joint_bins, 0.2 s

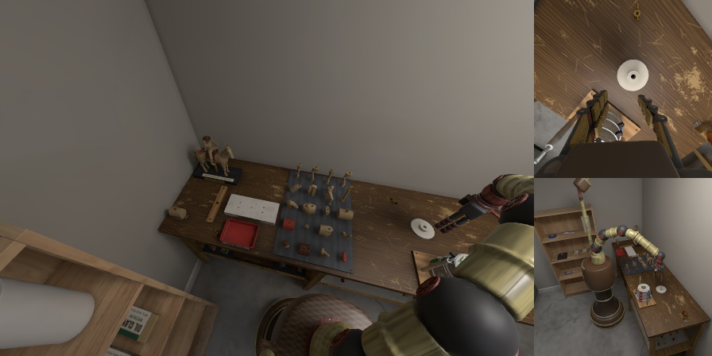R joints 39 38 23 62 0 57 -86, 599 -453 986, -1 1 -100, 73 -69 -1, 61. Torso joints 282. Base. Head 16 52. Camera 51 206 1767, 59 17 -79, 27 -96 0

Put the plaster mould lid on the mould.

123 149 124 111 128 127 132 118 128 128 128 128 128 128
